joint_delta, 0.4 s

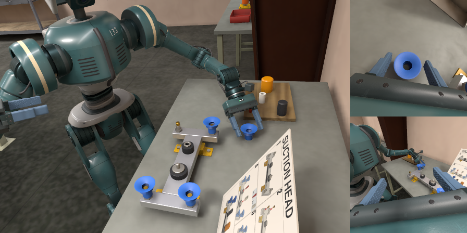R joints 2 50 37 120 -42 91 -52, 303 -274 1187, 11 98 -18, 98 -7 20, 110. L joints 16 49 -22 107 -133 55 7, 535 276 891, 66 -27 -70, -38 -92 -1, 75. Torso joints 418. Base. Camera 984 -350 1500, -67 48 -57, 64 75 -13

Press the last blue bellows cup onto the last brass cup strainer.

L500500501499503500499471 B500500500
